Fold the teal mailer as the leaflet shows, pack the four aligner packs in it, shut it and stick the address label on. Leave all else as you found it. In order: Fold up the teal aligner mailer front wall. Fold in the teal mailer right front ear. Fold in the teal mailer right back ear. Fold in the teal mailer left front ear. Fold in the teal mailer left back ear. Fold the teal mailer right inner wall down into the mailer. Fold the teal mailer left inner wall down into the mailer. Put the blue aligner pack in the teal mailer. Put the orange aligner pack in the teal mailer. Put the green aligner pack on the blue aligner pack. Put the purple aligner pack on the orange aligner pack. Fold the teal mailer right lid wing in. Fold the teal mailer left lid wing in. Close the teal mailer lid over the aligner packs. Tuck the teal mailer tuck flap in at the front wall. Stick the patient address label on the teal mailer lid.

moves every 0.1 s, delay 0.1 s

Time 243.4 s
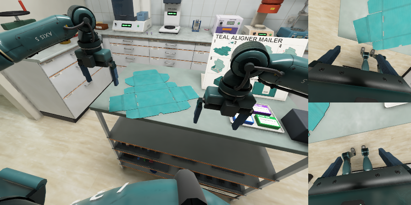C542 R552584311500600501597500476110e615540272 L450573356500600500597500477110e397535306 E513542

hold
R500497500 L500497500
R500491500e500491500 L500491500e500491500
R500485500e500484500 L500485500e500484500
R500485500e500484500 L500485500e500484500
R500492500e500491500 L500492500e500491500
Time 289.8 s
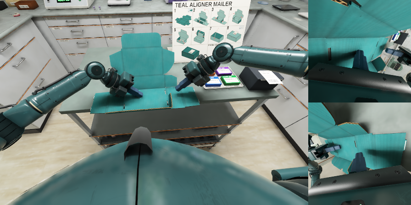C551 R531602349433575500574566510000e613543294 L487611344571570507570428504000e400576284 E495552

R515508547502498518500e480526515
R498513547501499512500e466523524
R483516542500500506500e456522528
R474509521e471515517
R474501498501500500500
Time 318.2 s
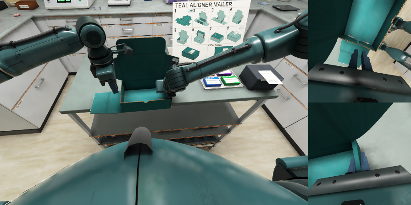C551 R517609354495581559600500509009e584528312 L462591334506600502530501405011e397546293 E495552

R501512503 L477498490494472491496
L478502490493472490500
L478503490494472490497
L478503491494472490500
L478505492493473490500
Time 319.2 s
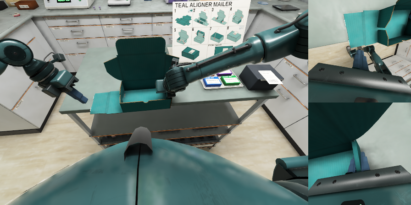C551 R517609353494581559600500509009e584528312 L435596322541591503590460482000e372549258 E495552

L485537498493486493500
L497533500496492497500
L506527502499497499500e502505505
L511525503
L510522503
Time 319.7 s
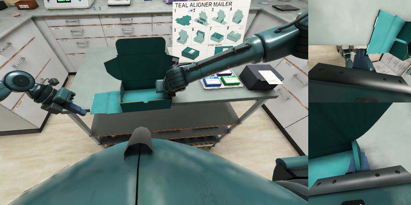C551 R517609353494581559600500509009e584528312 L429614321550586504586450508000e370552252 E495552

L507515502
hold
L500501501
hold
L501500502
L506499503
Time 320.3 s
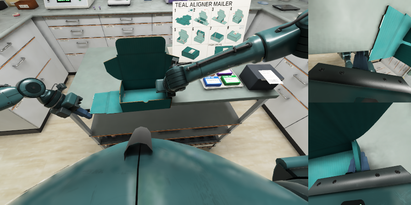C551 R517609353494581559600500509009e584528312 L432620321550586505586450507000e371554254 E495552

L511495503500499500500
L510481503
L508466502
L513460503
L518461503
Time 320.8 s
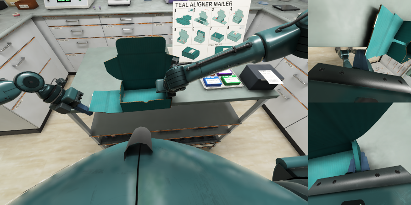C551 R517609353495581559600500509009e584528312 L435611322550587505586450508000e371552255 E495552

L522464503
L526467504
L531471505
L529478504499500501500e509495522
L503496502499500504500e503494508
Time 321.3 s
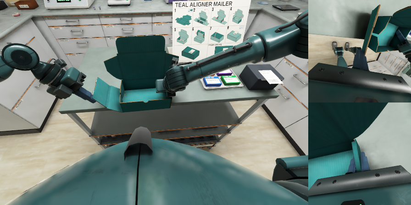C551 R517609353494581558600500509009e584528312 L448592323550587505586450508000e373549263 E495552

L474515499499500507500
L460524497499500509500
L460526500499500511500
L469524513499500509500
L477521527499500506500
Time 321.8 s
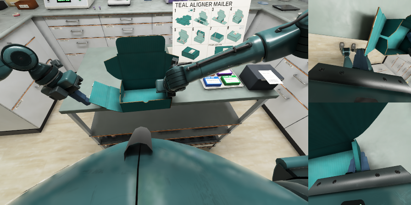C551 R517609353494581558600500509009e584528312 L437598322537593504592462509000e372548260 E495552

L484519536499500504500
L490516539
L501511536
L512504529500500498500
L519490518501500493500e508498513
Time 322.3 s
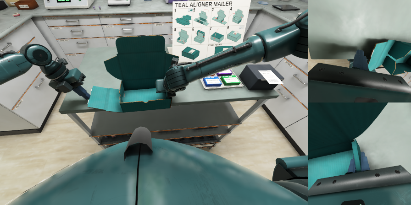C551 R517609353494581558600500509009e584528312 L430607339532595503594468509000e379552271 E495552

L523477509502500488500
L524472504502500487500
L525474503501500489500
L526476504
L527478505
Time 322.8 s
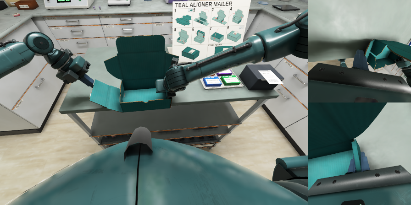C551 R517609353494581558600500509009e584528312 L442596344548587505587451508000e381551275 E495552

L528481506503500503500
L528484507507499507500
L529487508510499511500
L529491508512499513500
L529495508516498514500
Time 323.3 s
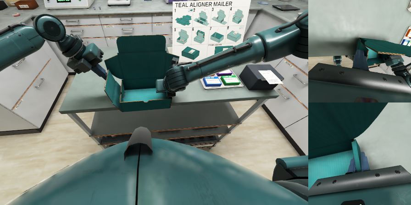C551 R517609353494581558600501509009e584528312 L457585347541590513591458505000e387547283 E495552

L528498508519497515500e515488516
L525502506517497512500e514491514
L521506504513497508513
L514510503509497506500
L508512503508498505530
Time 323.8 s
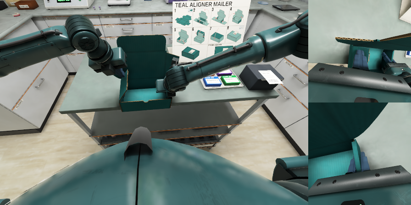C551 R517609353494581558600501509009e585528312 L471585349518589542598480501000e395543292 E495552

L504514502507498505500
L502514501506497506528
L499512501505497506500
L497510500504497505525
L496508500503497505500
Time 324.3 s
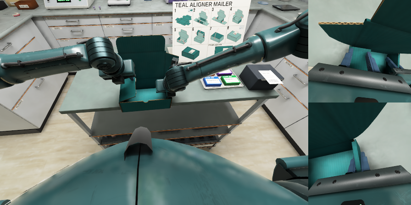C551 R517609353494581558600500509009e584528312 L473590349506583555600491503043e399545294 E495552

L496507500503497505522
L495507500503497505500
L496507500503497504500
L497505501502498503500
hold
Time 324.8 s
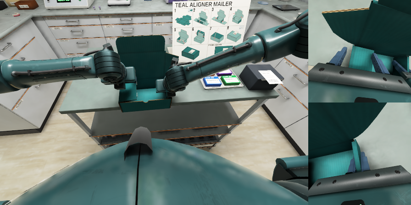C551 R517609353494581558600500509009e584528312 L471593349496579561600499509074e401546296 E495552

hold
L500502502
hold
hold
hold
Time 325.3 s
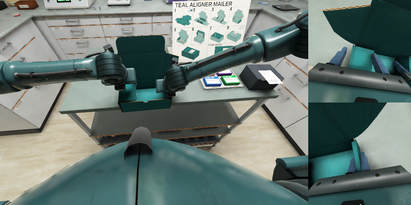C551 R517609353494581558600500509009e584528312 L470594349494579561600500509074e401547296 E495552

L500502502
hold
hold
L500513502
L500523503500500500488
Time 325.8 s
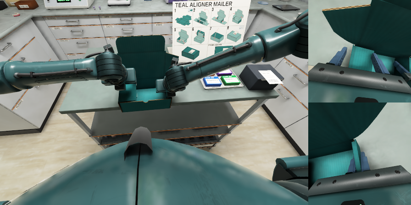C551 R517609353494581558600500509009e584528312 L471594349494579562600500509074e401547296 E495552

L499522503
L499514502500500500479e501503500
L499512502
L500511502500500500486
L498509501
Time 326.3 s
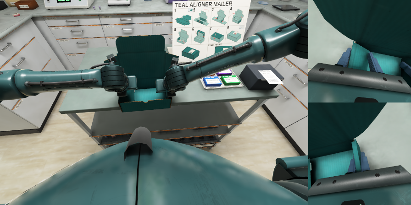C551 R517609353494581558600500509009e584528312 L470603349494578562600500509047e402550296 E495552

L498508500499500500487
L497507500
L499507500499501500490
L499506500
L500504500499501499490
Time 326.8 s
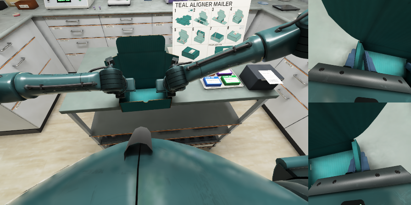C551 R517609353495581558600500509009e584528312 L468605349494578562600500510025e401551295 E495552

L498503500
L497503500499500500490
L496501500499500502490
L495500500498500502490
L496500500498500502490
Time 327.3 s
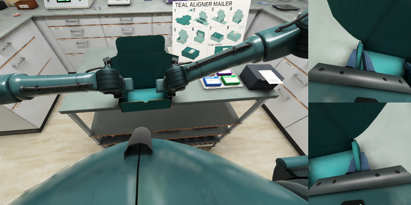C551 R517609353494581558600501509009e584528312 L467604349496578562600498510018e399552293 E495552

L498501501
hold
L499502501500501502494
L499502501500501502494
L501502501500501501495
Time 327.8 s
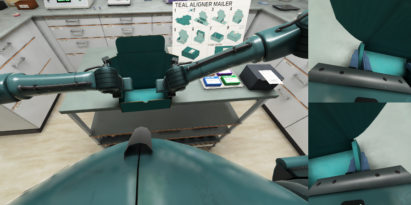C551 R517609353494581558600501509009e584528312 L466604349494579562600500510009e398551293 E495552

hold
hold
R501509504504501500507 L501508501500501500507
R501507504 L501515501
R501505504 L501519501
R501503504 L501523500498501499507
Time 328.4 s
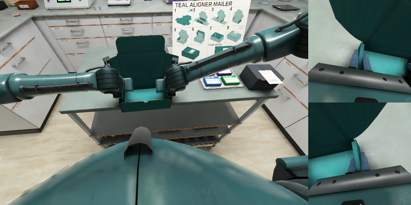C551 R517609354494581558600500509009e584528312 L466605349493578562599500510010e399552293 E495552

L500523501
L501518501
L500519501e502504500
L500521501
hold
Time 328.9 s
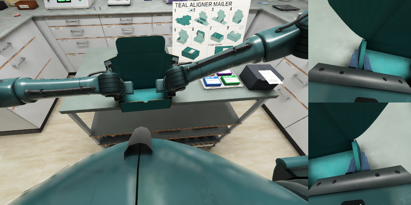C551 R517609354494581559600501509010e584528312 L466609349494579561599500510010e399553293 E495552

hold
hold
hold
hold
R501500505 L499508502
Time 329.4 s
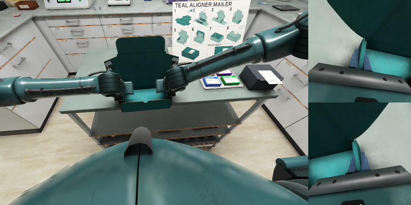C551 R517609354494581559600501509009e584528312 L466610349494580560599500510010e399553293 E495552

R501496507 L498500504
R500496516504501500500e496498501 L498497514
R500497524503502500500e493498502 L498498524502502500500
R500499528e494500502 L498499529
R500500527e492502503 L498500527500502500500
